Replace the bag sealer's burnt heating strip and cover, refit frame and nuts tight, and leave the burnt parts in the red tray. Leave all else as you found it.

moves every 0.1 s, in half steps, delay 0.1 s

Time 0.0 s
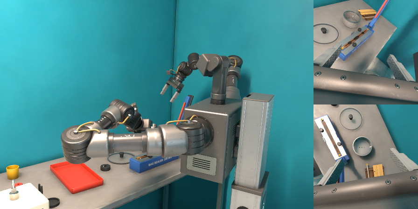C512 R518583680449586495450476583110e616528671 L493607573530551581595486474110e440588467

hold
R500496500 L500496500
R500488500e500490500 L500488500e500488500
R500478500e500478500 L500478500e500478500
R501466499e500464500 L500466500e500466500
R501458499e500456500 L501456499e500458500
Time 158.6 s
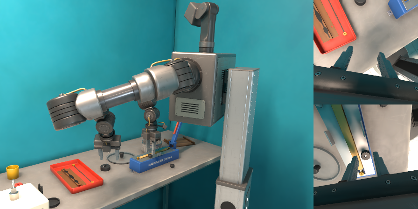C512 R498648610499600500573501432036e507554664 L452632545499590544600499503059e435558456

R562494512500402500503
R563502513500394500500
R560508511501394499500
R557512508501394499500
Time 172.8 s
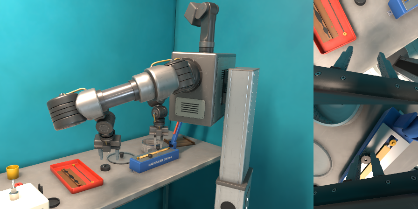C512 R508653642500600501600500492023e537555687 L452632545499590544600499503059e435558456

R498500496499626501500
R498500496499626501500
R498500496499628501500
R497500497500628500500e506510500
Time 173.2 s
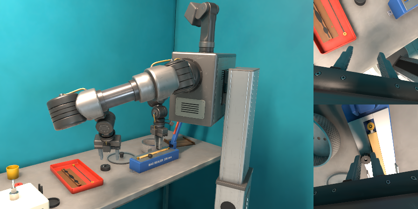C512 R508653642501600500556500417023e538557687 L453632545499590544600499503059e435558456

R497500497501626501500
R497500497501620501510
R496500499501578501509
R497500500500534500500
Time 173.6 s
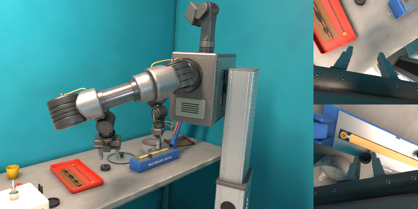C512 R508653641501600500476500403032e540560687 L453632545499590544600499503059e435558456

hold
R501500499500492500500
R501500499500450500500e496492502
R500500500500404500500
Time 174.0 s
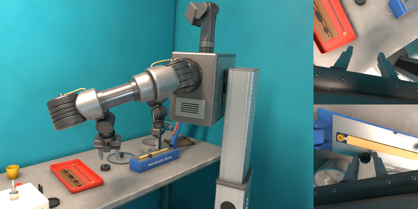C512 R508653641501600500474500403032e540560687 L453632545499590544600499503059e435558456

R499498501500378500500
R500498500500374500500e493488502
R500498500499372501500
R500500500500372500500
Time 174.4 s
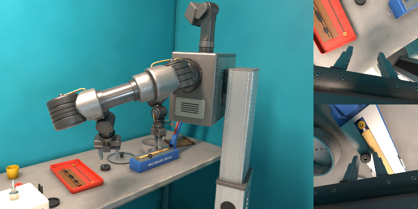C512 R508653641500600501554500416032e538558687 L452632545499590544600499503059e435558456

R501500501500374500500e492484500
R500500500500372500500
R500498500500372500500
R501500499500372500500
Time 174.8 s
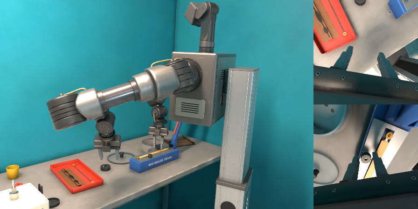C512 R508653641500600500599500489032e537556687 L452632545499590544600499503059e435558456

R500498500500372500500e493490499
R500500500500374500500
R500500500500374500500e492486500
R500500500500374500500
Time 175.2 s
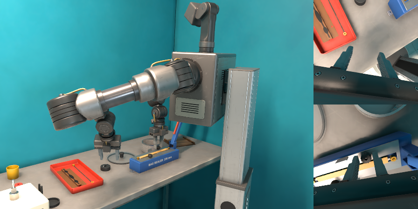C512 R508653641500600500571500571032e536554687 L453632545499590544600499503059e435558456

R500498500500372500500
R500500500500372500500e492484500
R500500500500372500500
R500500500500374500500
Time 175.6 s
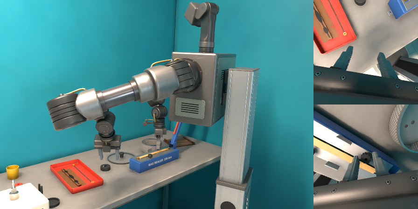C512 R508653641500600500488500599032e534551687 L452632545499590544600499503059e435558456

R501500499500374500500
R500498500499374499500e487482496
R500498500499374499500
R500500500500374500500
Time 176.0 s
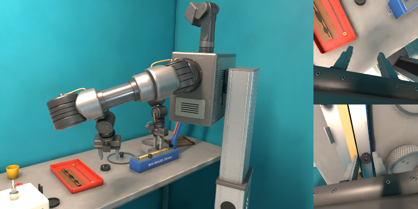C512 R508653641500600500416501554032e532549686 L453632545499590544600499503059e435558456

R501500499500372500500
R500500500500380500468e487484496
R501500501500422500500
hold
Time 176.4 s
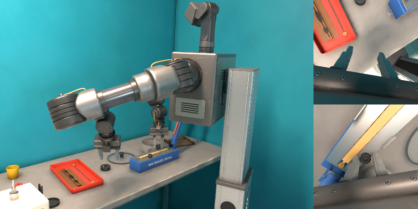C512 R508653641500600500404500473032e529546685 L452632545499590544600499503059e435558456

hold
hold
hold
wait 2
R500500500500548500500
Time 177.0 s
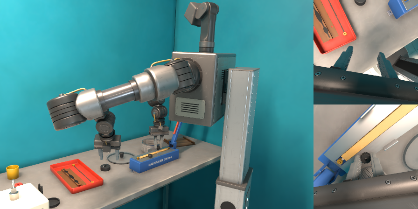C512 R508653641500600500406500467023e529545685 L452632545499590544600499503059e435558456

R499500499500598500500
R499500499500624500500
R500500500500628500500e512512505
R500500500500628500500
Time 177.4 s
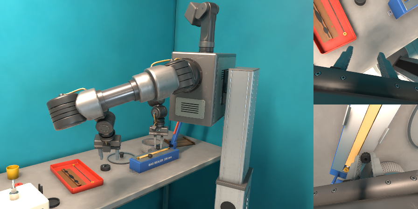C512 R508653641501600500402501520023e531547686 L453632545499590544600499503059e435558456

R500500500500626500500
R500500500500628500500
R500500500500628500500e509510502
R500500500500628500500
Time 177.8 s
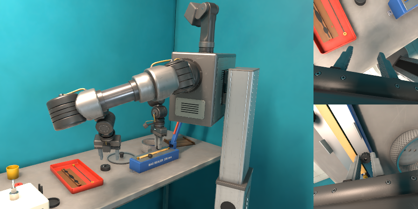C512 R508653641500600500454500589023e533550687 L452632545499590544600499503059e435558456

R500500500500628500500
R499500499500628500500
R500500497501626501500e504508501
R500500497501626501500
